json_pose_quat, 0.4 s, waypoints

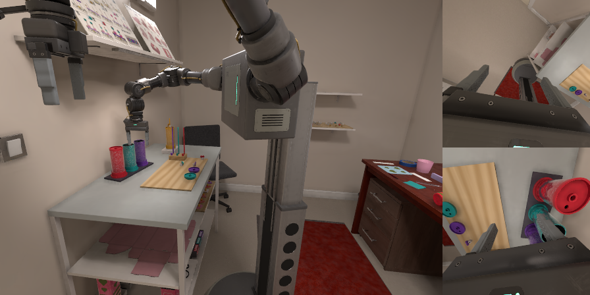R 544 -436 1048, 0 0 -100, 98 -19 1, 84. L 548 319 1348, 0 0 -100, 0 -100 0, 110. Base. Camera 347 811 1380, -20 -94 -28, -98 21 2
{"right": {"position": [0.544, -0.436, 1.048], "rotation": [0.002, 0.771, 0.637, 0.001], "gripper": 0.084}, "left": {"position": [0.548, 0.319, 1.348], "rotation": [0.000, 1.000, 0.000, -0.002], "gripper": 0.110}, "base": [0.000, 0.000, 0.000]}

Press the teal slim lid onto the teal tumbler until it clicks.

{"right": {"position": [0.383, -0.399, 1.011], "rotation": [-0.003, 0.771, 0.637, 0.001]}, "left": {"position": [0.548, 0.320, 1.348]}}
